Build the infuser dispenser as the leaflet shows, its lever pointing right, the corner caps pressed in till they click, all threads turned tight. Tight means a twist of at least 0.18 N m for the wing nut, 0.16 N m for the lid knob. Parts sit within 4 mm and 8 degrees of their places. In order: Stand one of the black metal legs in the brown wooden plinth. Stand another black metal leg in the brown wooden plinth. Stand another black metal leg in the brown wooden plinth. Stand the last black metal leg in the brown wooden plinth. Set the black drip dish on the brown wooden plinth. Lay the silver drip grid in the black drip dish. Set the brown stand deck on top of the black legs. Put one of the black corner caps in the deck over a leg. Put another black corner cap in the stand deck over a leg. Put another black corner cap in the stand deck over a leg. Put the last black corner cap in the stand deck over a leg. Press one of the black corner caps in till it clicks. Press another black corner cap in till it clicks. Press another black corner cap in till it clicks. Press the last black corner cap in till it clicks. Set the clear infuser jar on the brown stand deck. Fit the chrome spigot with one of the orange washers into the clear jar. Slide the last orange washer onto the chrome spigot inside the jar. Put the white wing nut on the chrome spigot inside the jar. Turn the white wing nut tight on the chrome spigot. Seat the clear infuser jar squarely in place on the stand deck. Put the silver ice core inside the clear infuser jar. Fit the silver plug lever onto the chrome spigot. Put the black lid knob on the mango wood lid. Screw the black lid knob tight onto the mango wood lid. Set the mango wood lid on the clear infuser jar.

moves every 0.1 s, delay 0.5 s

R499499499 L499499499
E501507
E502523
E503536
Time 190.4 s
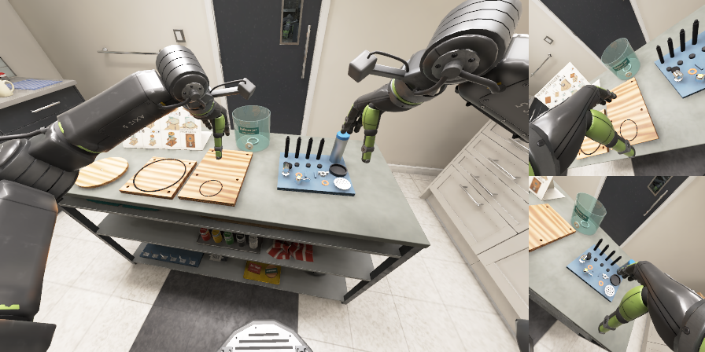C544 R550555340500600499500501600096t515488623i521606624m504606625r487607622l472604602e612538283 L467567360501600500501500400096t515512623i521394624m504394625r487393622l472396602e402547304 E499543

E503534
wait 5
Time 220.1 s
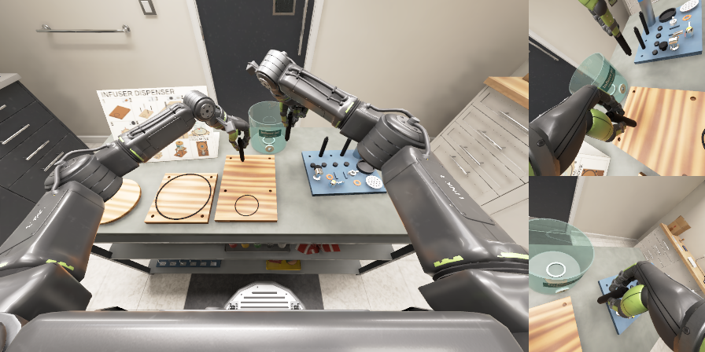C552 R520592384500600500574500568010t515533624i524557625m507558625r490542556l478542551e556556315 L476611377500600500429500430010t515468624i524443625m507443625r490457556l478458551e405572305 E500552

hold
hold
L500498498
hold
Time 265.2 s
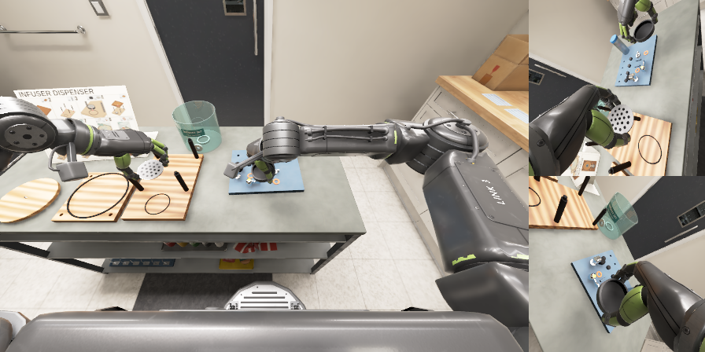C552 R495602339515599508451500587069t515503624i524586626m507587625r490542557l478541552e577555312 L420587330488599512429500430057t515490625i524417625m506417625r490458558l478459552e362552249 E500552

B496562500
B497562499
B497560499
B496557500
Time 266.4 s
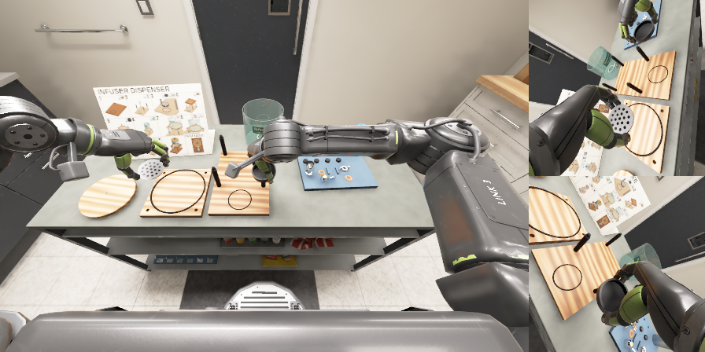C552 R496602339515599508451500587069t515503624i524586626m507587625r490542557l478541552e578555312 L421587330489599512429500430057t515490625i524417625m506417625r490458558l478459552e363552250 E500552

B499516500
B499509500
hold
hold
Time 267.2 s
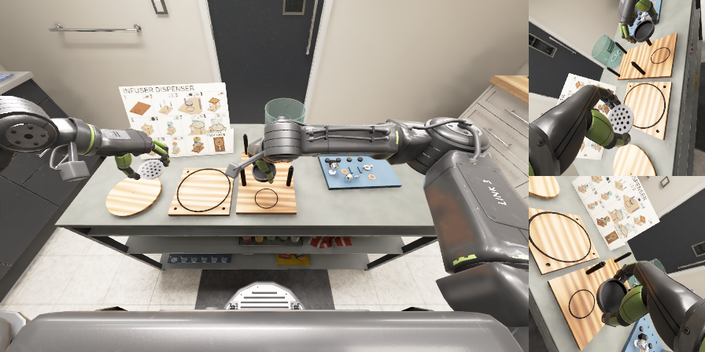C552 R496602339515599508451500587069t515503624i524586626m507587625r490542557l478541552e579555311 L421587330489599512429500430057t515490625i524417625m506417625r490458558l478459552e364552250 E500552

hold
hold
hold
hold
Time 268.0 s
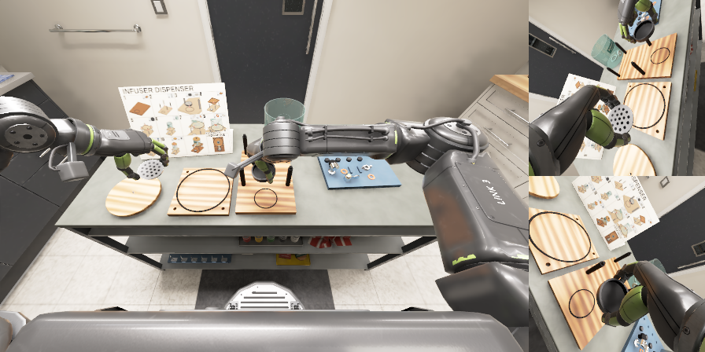C552 R496602339515599508451500587069t515503624i524586626m507587625r490542557l478541552e578555312 L421587330488599512429500430058t515490625i522417626m506417625r490458558l478459552e363552249 E500552

R505537500497500506500e510522491
R504538500497500506500i498496500e508521491
R504538501497500506500e506521491
R504536500497500505500
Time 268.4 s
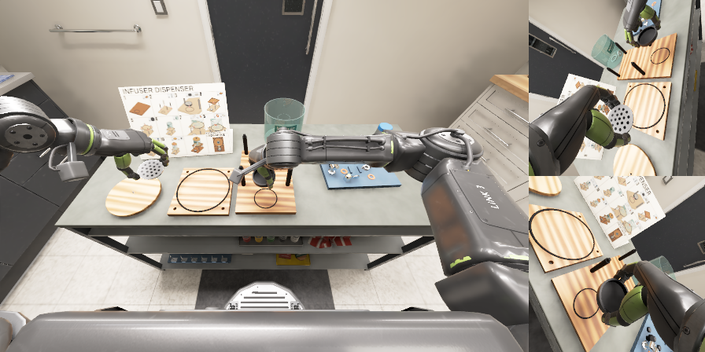C552 R496613339510599505451501587069t515503624i524586626m507587625r490542557l478541552e581562310 L421587330489599512429500430058t515490625i522417626m506417625r490458558l478459552e363552249 E500552

R503521500
R502507499
hold
hold
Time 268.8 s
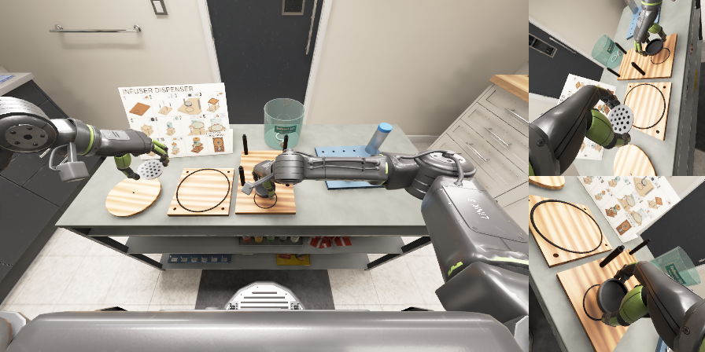C552 R497632340501600499451501587069t515503624i523586625m506587625r490542557l478541552e584572306 L421588330488599512429500430058t515490625i522417626m506417625r490458558l478459552e363552249 E500552

hold
Lt499492499i501504500
hold
R501498500
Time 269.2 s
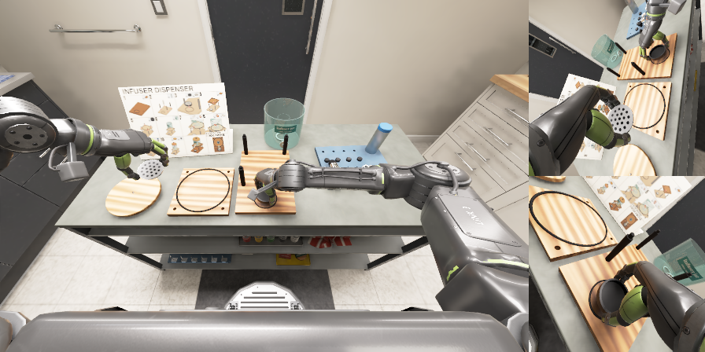C552 R498636340500600499451501587069t515503624i523586625m506587625r490542557l478541552e585575304 L421588330488599512429500430058t515490625i522417626m506417625r490458558l478459552e363552249 E500552

hold
R501498499
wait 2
R501504498
R500509497
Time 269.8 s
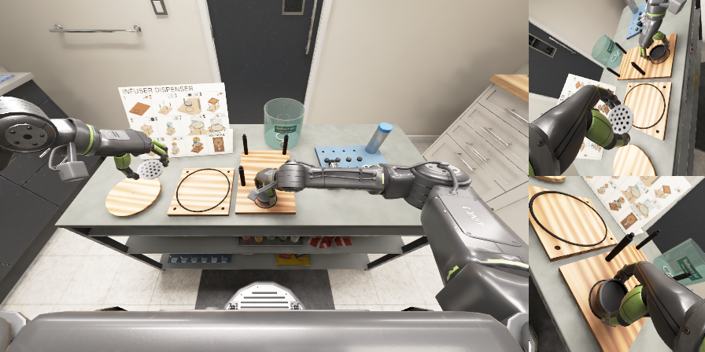C552 R498635340500600499451501587069t515503624i523586625m506587625r490542557l478541552e585575304 L421588330488599512429500430057t514490624i524417626m506417625r490458558l478459552e363552249 E500552

R500510497
R500507499t499507500i501496500
R501505499 Lt501492500
R501504499
R501503499
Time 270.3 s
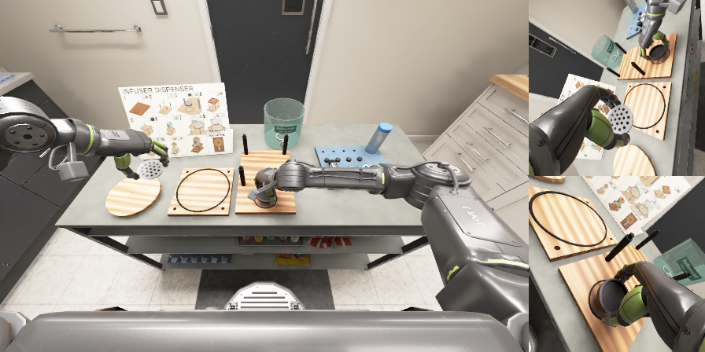C552 R498637339500600499451501587069t515503624i523586625m506587625r490542557l478541552e585577304 L421588330488599512429500430057t514490624i524418626m506417625r490458558l478459552e363552249 E500552

R501502499499500500500
hold
hold
Rt500506501i499498500m500498501
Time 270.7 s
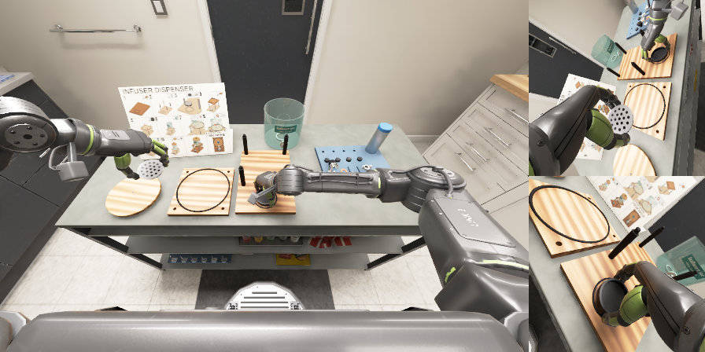C552 R498640339500600499451501587069t514503624i524586625m506587625r490542557l478541552e585578303 L421588330488599512429500430057t514490624i524418626m506417625r490458558l478459552e363552249 E500552

Rt500502500i500499500m500499500
Rt500499500i500501500m500501500
Rt500497500i500503500m500504500
Rt500495500i500505500m500506500
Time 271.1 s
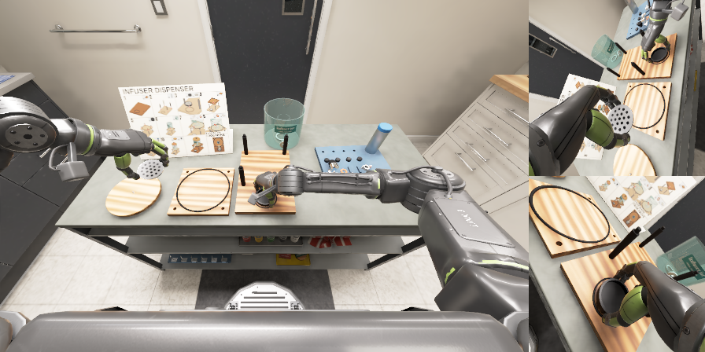C552 R497640340499600499451501587069t514502624i524586625m506586624r490542557l478541552e584578303 L421588330488599512429500430057t515490624i524417626m506417625r490458558l478459552e363552250 E500552

Rt500492500i500512500m500512501r500498503l500500502 Lt502492500i499504500
Rt501497500i500513499m500514501r500498506l500499503
Ri500507499m500515501r500499506
R502500500i499500500m500515501r500499504l501497504 L502500500
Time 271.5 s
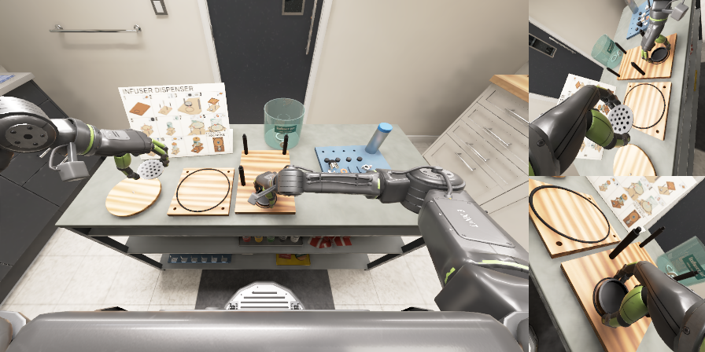C552 R497640339499600499451501587072t514500624i524587625m506587624r490542557l478541552e585578303 L421588330488599512429500430057t515490624i524417626m506417625r490458558l478459552e363552250 E500552

R501493500t500501500m500515500r500500502l501498503 L510504501500499500500
R501483501i500498501m501515500r500500502l501499503 L519509502500498500500
R501470500m500503500r500500502 L530514502500497500500
R504462498m500494500r500500502l500500502e506477505 L537517502500497500500t499492499
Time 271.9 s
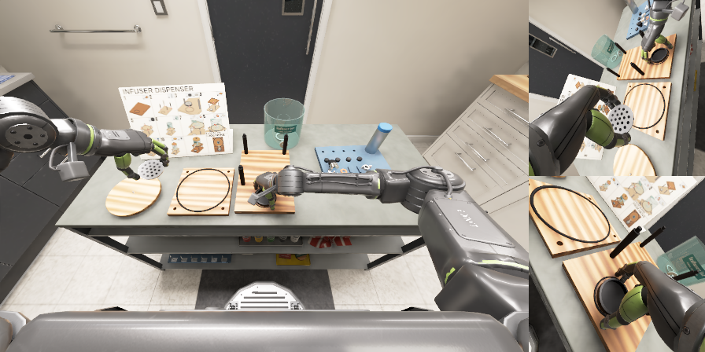C552 R497640339499600499451501587085t515495624i524600625m506591625r490540562l478541554e584578304 L420587330488599512429500430057t516490625i523417626m506417625r490458558l478459552e363552250 E500552

R515459497501499500500m500492500 L541519503500497500500
R527463495501497499500m500494500 L540519503501496500500
R538468494501496498500 L540520503501496500500
R545471494502496497500 L540519503501496500500
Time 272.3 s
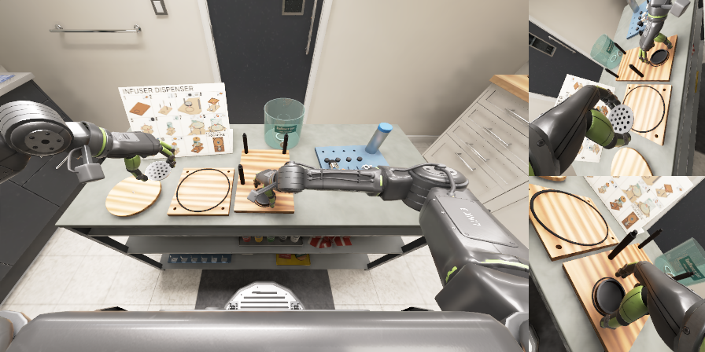C552 R498634339500600498451501587091t515496624i524598626m507606625r490540565l479539558e585575304 L428592331488599511431500428057t516490625i523417626m506417625r490458558l478459552e364555255 E500552

R548473493502495497500 L541519504500497500500
R547474493502495497500e539477469 L540519504500497500500
R547474493502495498500 L539520504500496501500e528521533
R547474493502495497500 L539520504501496501500e531520531
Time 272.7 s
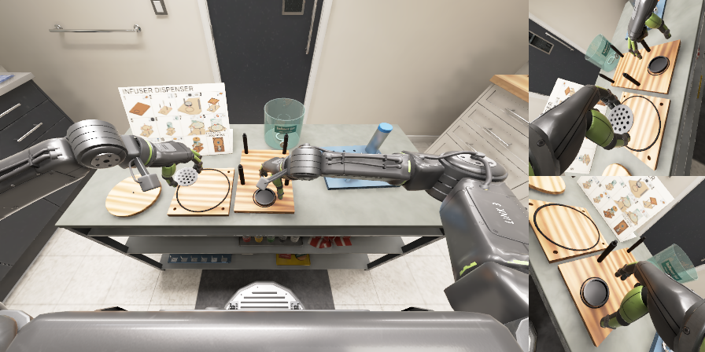C552 R507618338501600500448501585086t515496624i524597626m506598625r490540566l479538559e595565301 L444601333488599511435500424057t515490624i523417626m506417625r490458558l478459552e370563270 E500552

R547473493502495497500 L539519504501496500500e532520527
R547473493502495497500 L539520503500496500500
R546474493502495497500 L539520503500497500500
R547474493502495497500 L539519504501497500500
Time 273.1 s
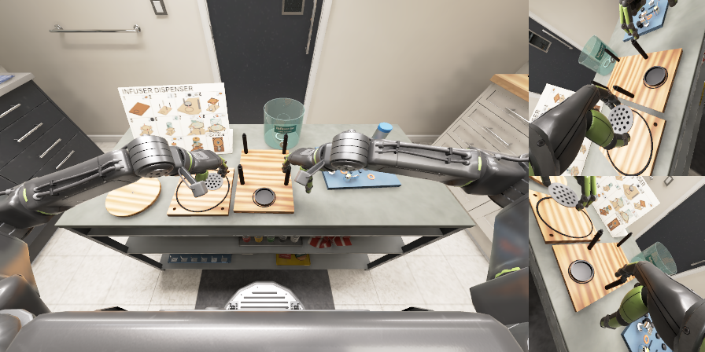C552 R528607335505600504442500582086t515496624i524597626m506598625r490540566l479539559e612555287 L461610335487599510439500421057t515490624i523417626m506417625r490458558l478459552e381573285 E500552

R548478493502495498500 L538520504501496500500
R547483493502495497500 L536519504500496500500
R540490494502496497500 L531516503500497499500
R530496495501497498500 L522512502501498499500
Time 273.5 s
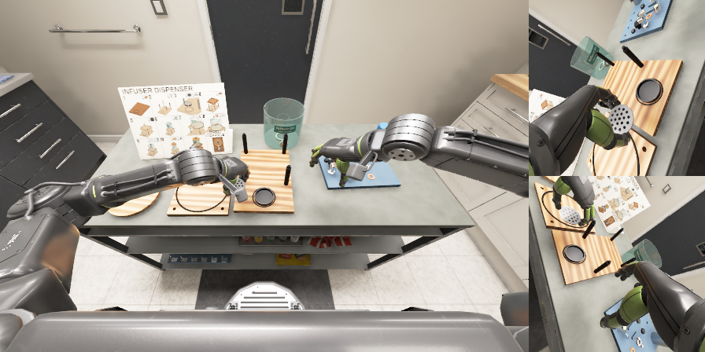C552 R548596333508599508436499577086t515496624i524597626m506598625r490540566l479539559e623550269 L478618337486599509444500417057t515490624i523417626m506417625r490458558l478459552e396582295 E500552

R516499497500498499500 L511506501
R504499499500499499500
R498499499 L498499499500500500500
L498499499e500496502
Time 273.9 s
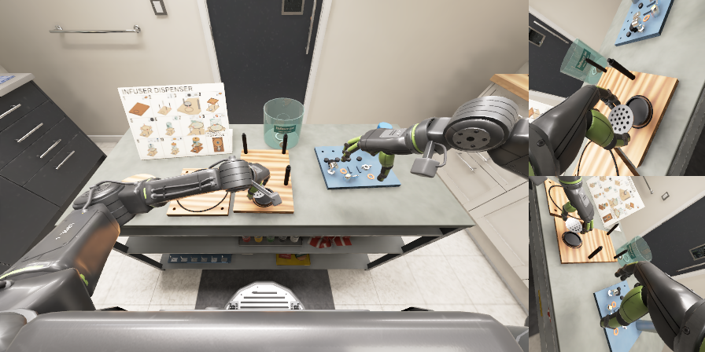C552 R567589330511599511431499573086t515496624i524597626m506598625r490540566l479539559e628549252 L493627339485599508448499414057t515490624i523417626m506417625r490457558l478459552e411589301 E500552

hold
hold
hold
hold
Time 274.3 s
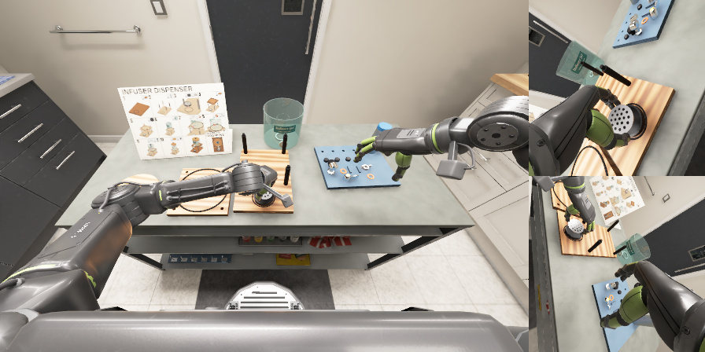C552 R572589330512599512430500571086t515496624i524597626m506597625r490540566l479539559e629549248 L497629339486599509449500414057t515490624i523417626m506417625r490458558l478459552e414590301 E500552

R498499499 L498498499
R497499499
hold
hold
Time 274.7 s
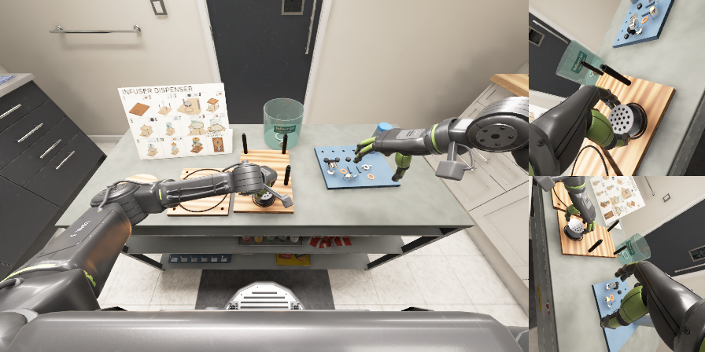C552 R572589329512599512430500571086t515496624i524597626m506597625r490540566l479539559e629549248 L497629339485599509449500414057t515490624i523417626m506417625r490458558l478459552e414590302 E500552

L499499499
hold
L498503501497500495500
L497509505491500486500
L496510506490500484500
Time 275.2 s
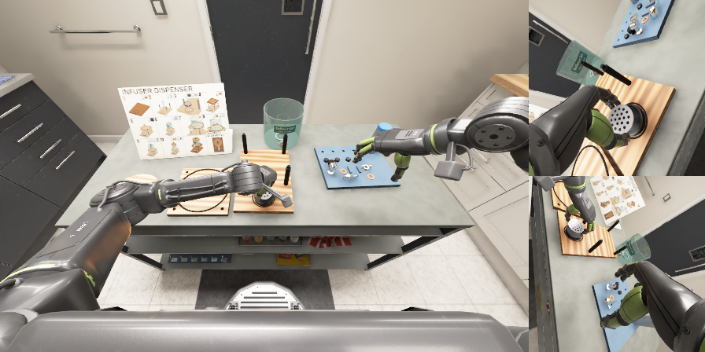C552 R571589329512599512430500571086t515496624i524597626m506597625r490540566l479539559e629549249 L496629339485599509449500414057t515490624i523417626m506417625r490457558l478459552e414589302 E500552

hold
hold
L500499499
hold
L499502499500500499500
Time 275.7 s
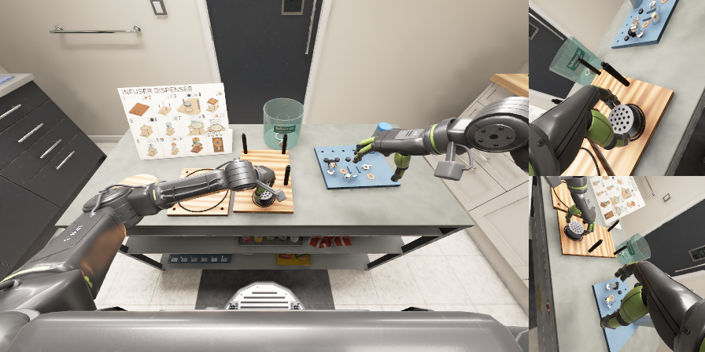C552 R571589330512599512430500571086t515496624i524597626m506597625r490540566l479539559e629549249 L496632341502600498449499414057t515490624i523417626m506417625r490457558l478459552e409591298 E500552

L499506499500500497500
L499508499
L499507500
L499505499
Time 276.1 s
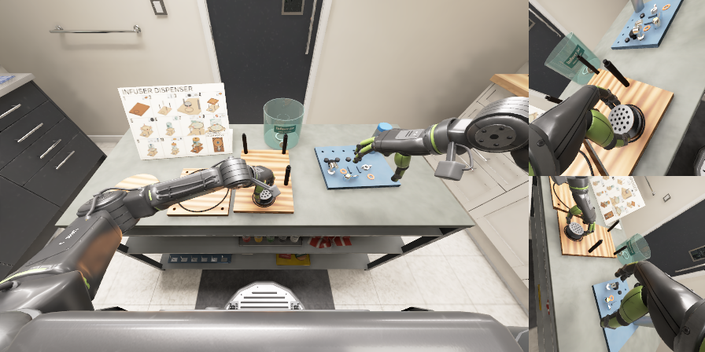C552 R571589330512599512430500571086t515496624i524597626m506597625r490540566l479539559e629549248 L496632341502600498449499414057t515490624i523417626m506417625r490458558l478459552e408592298 E500552

L500502499
hold
hold
hold
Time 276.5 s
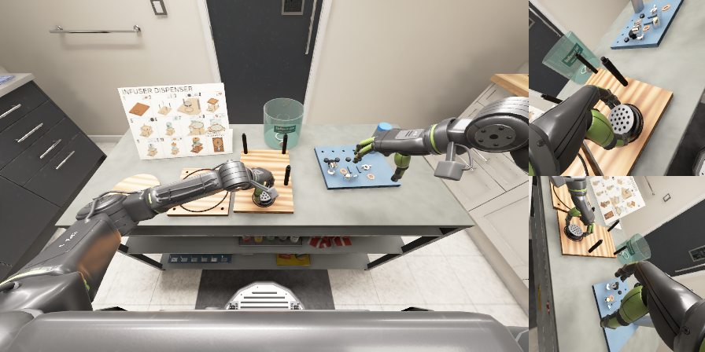C552 R571589330512599512430500571086t515496624i524597626m506597625r490540566l479539559e629549249 L496635341505600498449500414057t515490624i523417626m506417625r490457558l478459552e408593296 E500552

Lt500496500i500502500m500502500
Lt500501500i500501500m500501500
Lt500502500i500498500m500498500
Lt500504500i500495500m500495500
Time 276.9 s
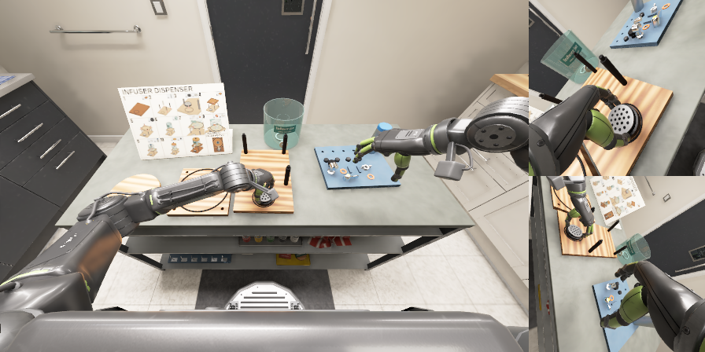C552 R571589330512599512430500571086t515496624i524597626m506597625r490540566l479539559e629549249 L497636341505600498449501414058t515490624i523417626m506417625r490457558l478459552e408594296 E500552

Lt500507500i500491500m500491500r500500502l500500502
Li500493500m500491500
Lt500504500m500496500r500503504l501503503
Lt500501500r500502504l501502504
Lr500500504
Lr500499503l500500502
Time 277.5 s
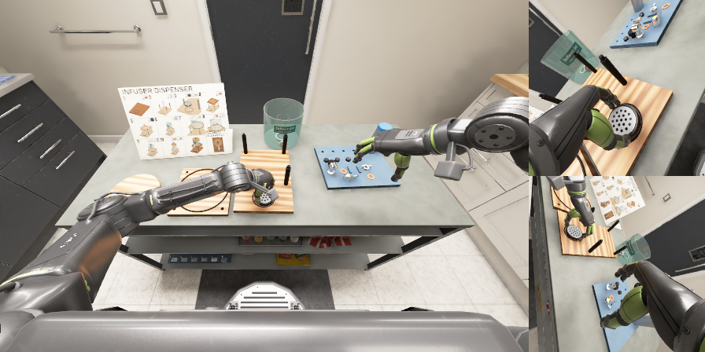C552 R571589330512599512430500571086t515496624i524597626m506597625r490540566l479539559e629549249 L497636341504600498449501414070t515496624i523411626m506411625r490458559l478459553e408594296 E500552

Lr500500502l500500502
hold
Lr500501501l500500502
L499491499r500501501
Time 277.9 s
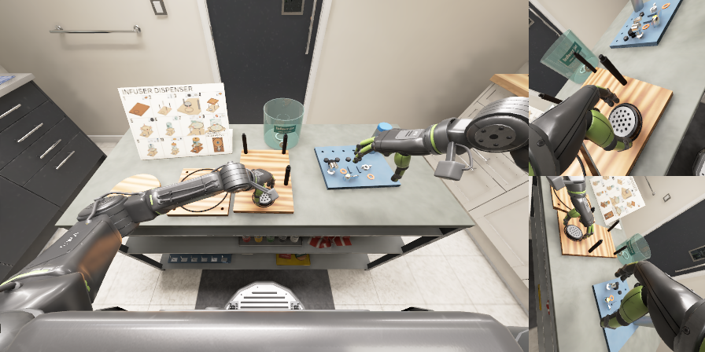C552 R571589330512599512430500571086t515496624i524597626m506597625r490540566l479539559e629549249 L497636341504600498449501414075t515498624i523409626m506408625r490459563l479461557e408594296 E500552

L499477499r500500501
L499475499
L499486499
hold
L499499499
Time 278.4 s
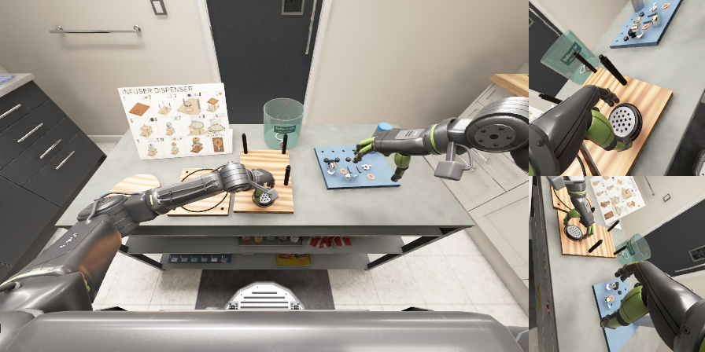C552 R571589330512599512430500571086t515496624i524597626m506597625r490540566l479539559e629549249 L497635341504600498449500414075t515498624i523409626m506408625r490460565l478461559e408593296 E500552

hold
Li500499500m500501500
Lt500503500i498496500m499514497
Lt500508500i495491499m498532483
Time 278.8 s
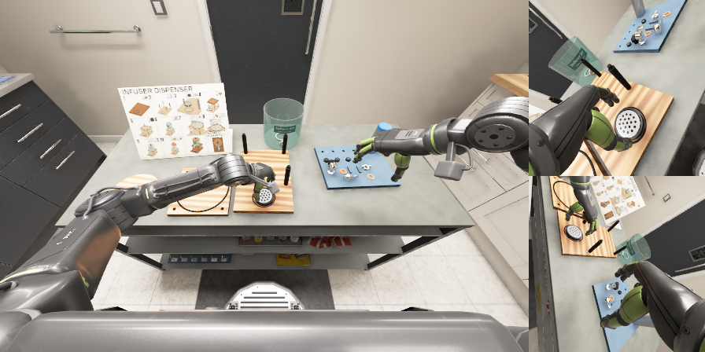C552 R571589330512599512430500571086t515496624i524597626m506597625r490540566l479539559e629549248 L497629341505600498449501414075t515498624i523409626m506408625r490460566l478461560e408591298 E500552

Lt500512499i493488498m499544461
Lt500511499i494490498m501532456
Lm501515469
hold
Lm500501495
hold
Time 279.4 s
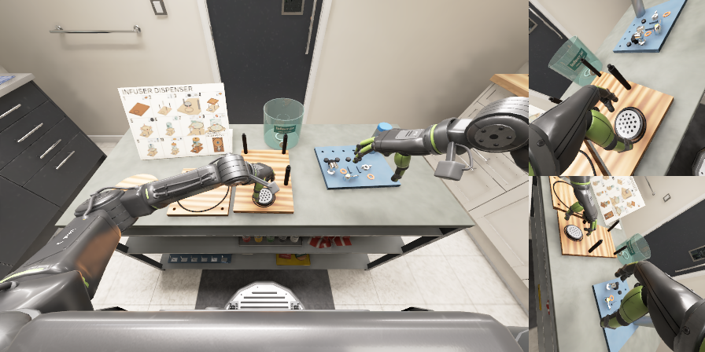C552 R571589330512599512430500571086t515496624i524597626m506597625r490540566l479539559e629549248 L497629341505600498449501414070t515506624i519400625m505442607r490460566l478461560e408591298 E500552

Ri499500500m500499500
Rt500498500i497503500m499486498
Rt500495500i494506499m498460483
Rt500493499i493507498m499453464
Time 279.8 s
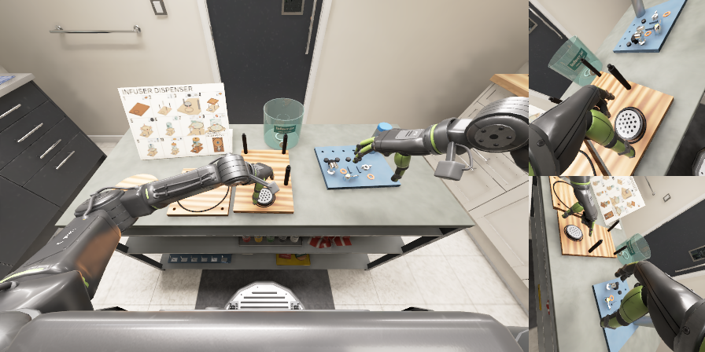C552 R571589330512599512430500571086t515496624i524597626m506597625r490540566l479539559e629549248 L497629341505600498449501414072t515512623i515394624m506457575r490460566l478461560e408591298 E500552

Rt500494499m501464453
hold
hold
hold
hold
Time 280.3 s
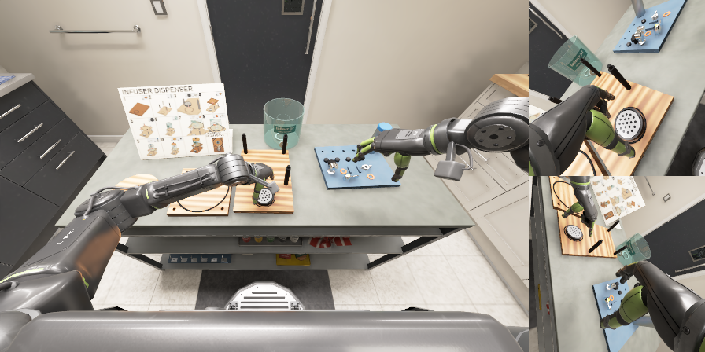C552 R571589330512599512430500571075t515491624i518603625m505559608r490540566l479539559e629549248 L497629341505600498449501414072t515512623i515394624m506457575r490460566l478461560e408591298 E500552

hold
hold
hold
hold
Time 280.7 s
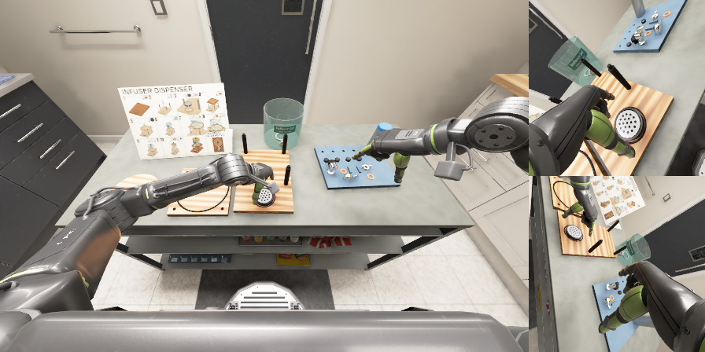C552 R571589330512599512430500571072t515488623i516605624m506544575r490540566l479539559e629549248 L497629341505600498449501414072t515512623i515394624m506457575r490460566l478461560e408591298 E500552

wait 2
R494504501500506501500t500506502i499494502 L495491505501501500500t501491502i500505502
R488510503500513501500t500510503i499489503m500500498r500500499l500501499 L491482512501502500500
R483516505500519502500t500508501i499492501m500500499r500501500l500501500 L486473519501504500500t500492501
R480519506500523502500t500504501i500497501 L483468522500505501500t500498501i500503501
R478521507500525503500t500505501i500496501m500500497r500500497l501500498 L482465524500505501500t500488502i500513503m501500498r500500499l501500499
R477521507501526503500t500498500i500501500m500500501r500499500l501500501 L482464525501505501500t500499500i500504500m501500500r499500500l501500500e493474509
R476521505501527503500t500503500i500496500m500500499r500500499l501500500e486507539 L482464525501505501500t500486501i500513502m500500499r500500499l500500499
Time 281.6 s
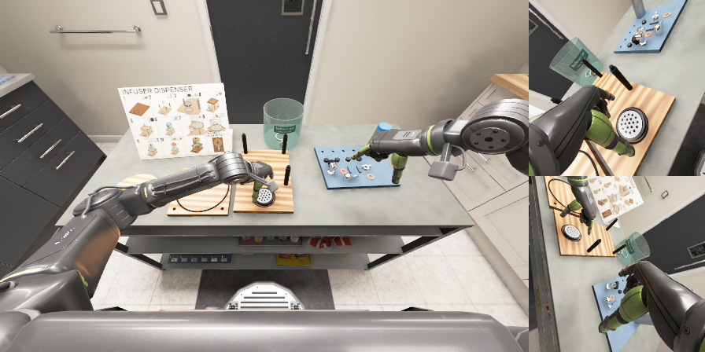C552 R569591330512599511437499577064t515492624i515600626m506544574r490540566l479539559e628550251 L495625343504600499448501415064t515506624i515398625m506457575r490460566l478461560e407589299 E500552

R474521503501527503500t500503500i500496500m500500497r500501498l500501498e482507543 L482465524501506501500t501471498i501527500m500500497r500500497l500500498
R472521502501527504500m500500497r500500497l500500497 L481466525501506501500t503454493i503543495l501500497
R469522499500526504500t500497499i500504499m500500503r500500502l500499502 L480472527501506501500i503533493m500500497r500500497
R466521495500526503500t500498500i500502500m500500503r500500503l500499502 L481493526500505501500t499517500i498478498m500500503r500500502l500500502
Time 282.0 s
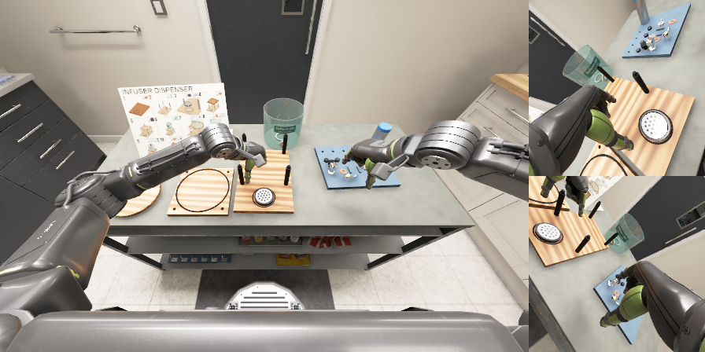C552 R561600333511599506467498594056t515498626i515594627m506544572r490540564l479539558e625552262 L488611354503600499441501419050t515497626i515407627m506457573r490460565l479461559e404579302 E500552

R464521492500526503500t500495499i500506499m500500503r500500503l500500503 L484517522500505500500t497542503i497459500r500500502l500500502
R461521489500526503500t500501500i500498500r499500500l500501500 L489534515501504500500t498542503i497459500
R459522487500526503500t500505500i500495500m500500497r500500497l500500498e445526539 L493541509t499523499r500500502l500500501
R459522486500526503500l501500497e443517535 L495544504501501501500
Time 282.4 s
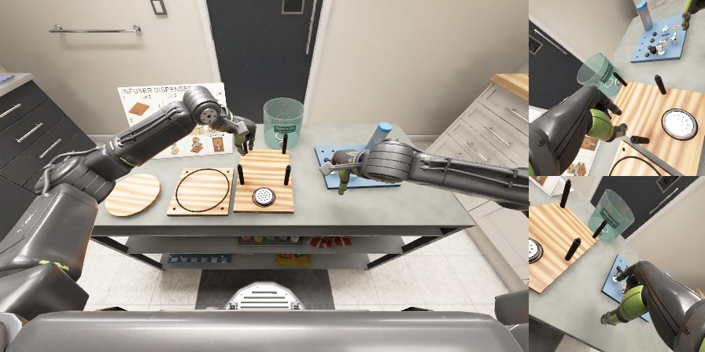C552 R549610334508600503506497600052t515500626i515592627m506544571r490540563l479539557e616557281 L480597365501600500434501425000t517460622i518449626m506457571r490460562l479461557e403570305 E500552

R461521486500525503500t500504500i500496500r500500497l501500497e444508530 L496543504
R467517488500522502500t500495499i500506499m500500503r500500502l500500502e452502523 L497536503500501500500
R476512492500516502500r500500502l500500502e464501514 L498526502
R488506496500509502500e482501506 L500513501
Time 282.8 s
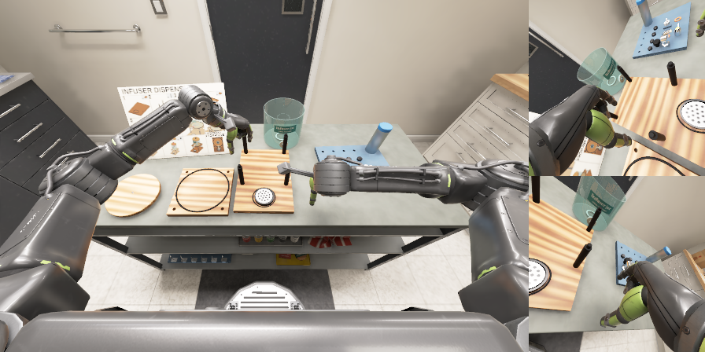C552 R531621329503600500547498588052t515501625i515591626m506544572r490540564l479539558e596568299 L476612373501600500430501428057t515502625i515404626m506457574r490460565l479461559e404575303 E500552

R497502497500503501500r500500502l500500501
hold
Rr500500501
hold
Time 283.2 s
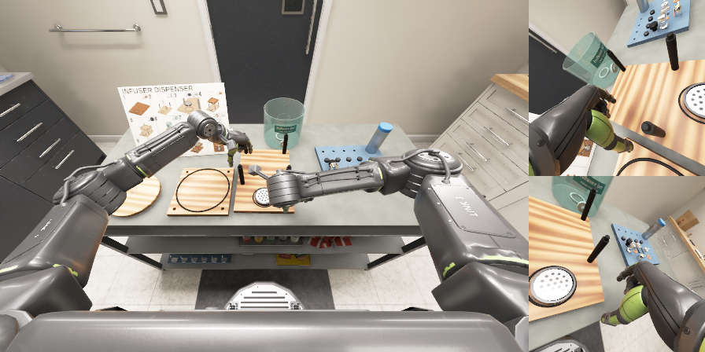C552 R519628326501600500569499573055t515499625i515594626m506544573r490540564l479539558e576570309 L475625374501600500429500429058t515503624i515404626m506457574r490460566l479461559e406581301 E500552

hold
R501499500
R502499501 L501498499
hold
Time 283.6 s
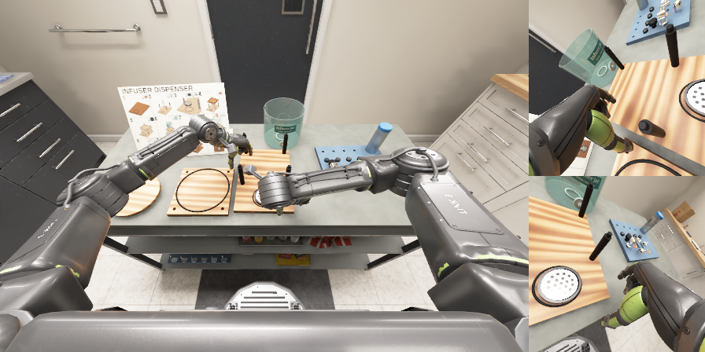C552 R518628325500600500571500571058t515497624i515596625m506544574r490540566l478539559e574571310 L474627374500600500429500429058t515503624i515404626m506457574r490460566l479461559e405581301 E500552

hold
hold
hold
B499506500
B498516500
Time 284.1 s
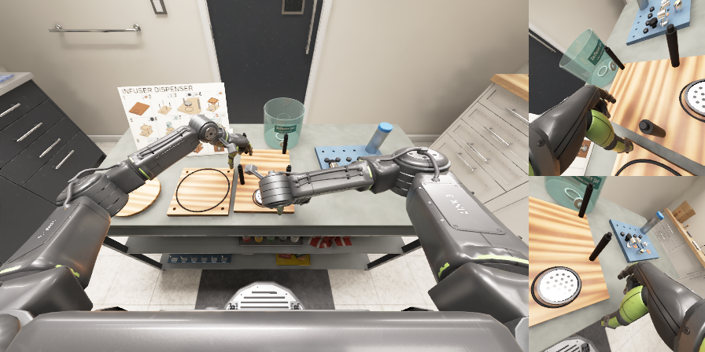C552 R518628326500600500571500571058t515497624i515596625m506544574r490540566l478539559e575570309 L475626374501600500430500429058t515503624i515404626m506457574r490460566l479461559e406581301 E500552

L498499499 B496528500
B495539500
B493548500
B493554500
B492558500
